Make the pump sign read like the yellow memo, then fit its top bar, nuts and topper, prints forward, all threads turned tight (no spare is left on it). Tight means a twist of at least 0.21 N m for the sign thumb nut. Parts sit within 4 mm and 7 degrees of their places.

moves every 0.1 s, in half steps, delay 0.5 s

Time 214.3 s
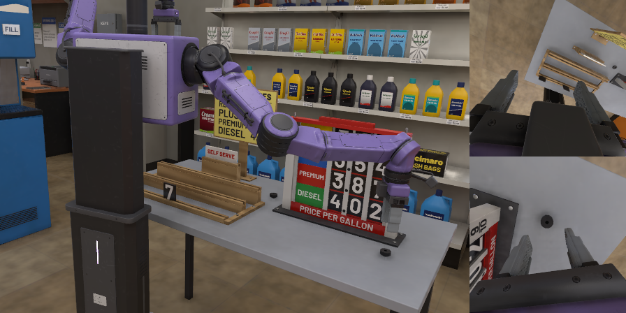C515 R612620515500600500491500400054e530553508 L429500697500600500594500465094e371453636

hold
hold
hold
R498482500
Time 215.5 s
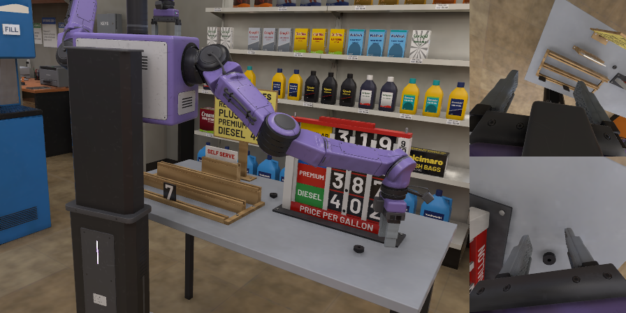C515 R609623515501600500491500400054e528551504 L429500697500600500594500465094e371453636

R488546503e512488501
R496530500
hold
hold
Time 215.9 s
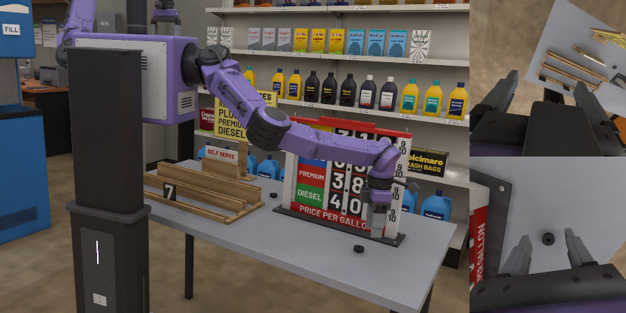C515 R600622518501600500491500400054e522544496 L428500697500600500594500465094e371453636

hold
hold
hold
hold
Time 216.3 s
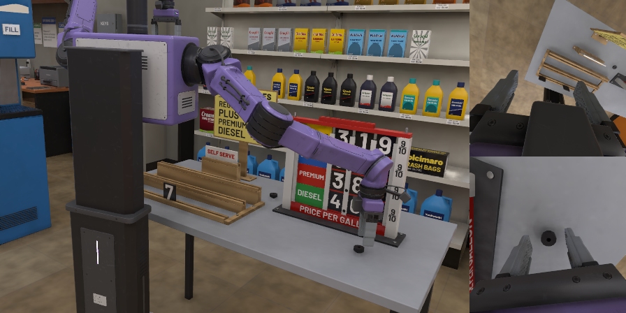C515 R598629518500600500491500400054e523543496 L429500697500600500594500465094e371453636

R504480500e505480493
R506456497e511460487
R510424495e506446479
R504412496e498448476
R484444504e488460477
R463490514e490462481
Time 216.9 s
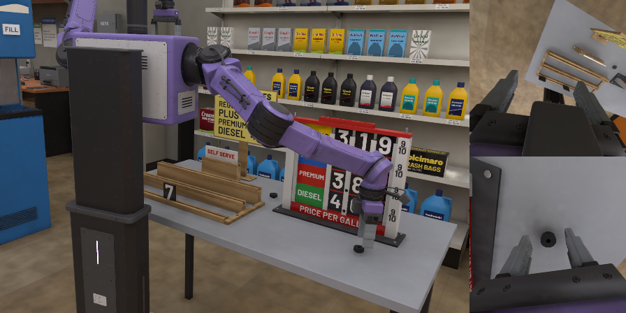C515 R598628518500600500491500400054e523543496 L429500697500600500594500465094e371453636

R461538514e503468492
R473564509e517480504
R488566503e521498512
R496558500e517514514
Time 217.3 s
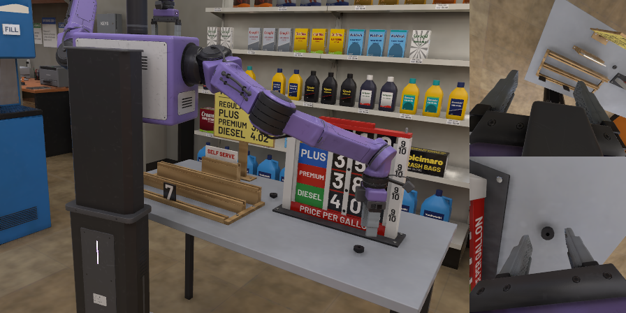C515 R599618518500600500491500400054e523535492 L428500697500600500593500465094e371454636

R500538500
hold
R500506500
hold
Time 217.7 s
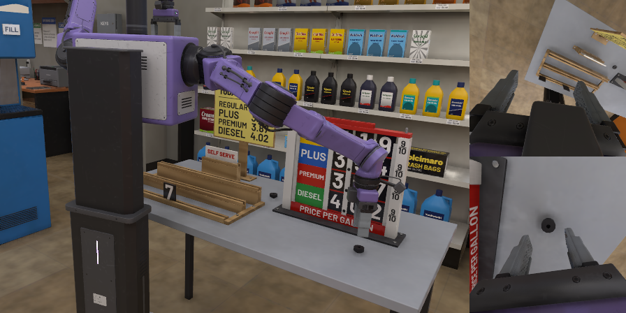C515 R594625519500600500491500400054e525531492 L428500697500600500594500465094e371453636

hold
hold
hold
R500510500
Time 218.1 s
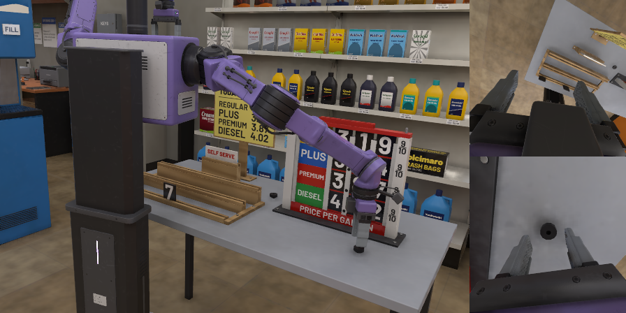C515 R594630519500600500491500400054e526533493 L428500697500600500594500465094e371453636

R500522498
R502532498
R502536498
R502532500
R500524500
R500514500
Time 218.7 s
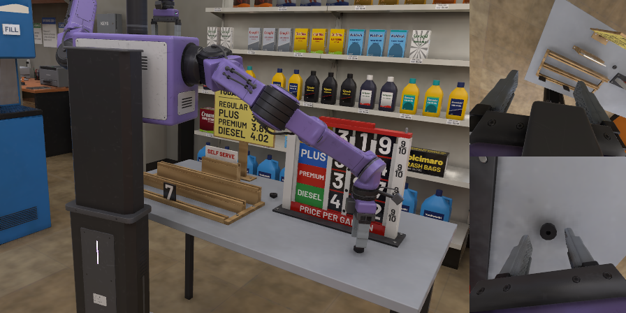C515 R594631519500600500491500400054e526533493 L428500697500600500594500465094e371453636

hold
hold
R500500500500500500468
hold
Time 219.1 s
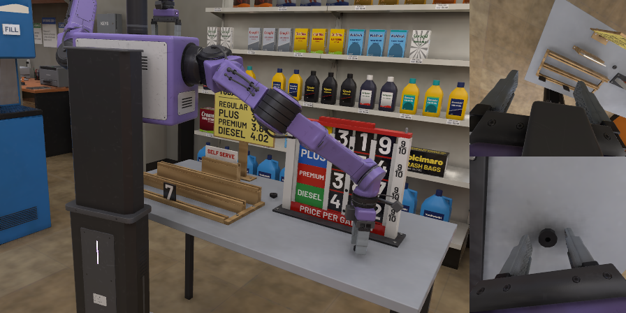C515 R594636519500600500491500400054e528536495 L429500697500600500594500465094e371453636

hold
hold
hold
hold
